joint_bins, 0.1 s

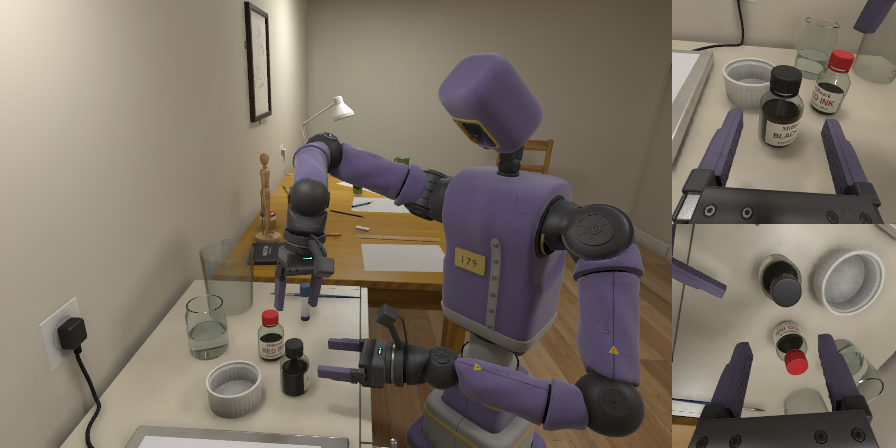R joints -52 134 61 104 102 -74 154, 404 -164 961, 17 1 -99, 96 -21 16, 52. L joints 42 28 -72 106 -29 -16 -108, 388 -94 880, 58 -81 -7, -81 -59 0, 63. Torso joints 304. Camera 770 337 1323, -63 -70 -34, -75 67 2

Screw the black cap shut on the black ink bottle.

132 125 128 133 126 127 130 196 132 139 126 143 133 122 128 236 128
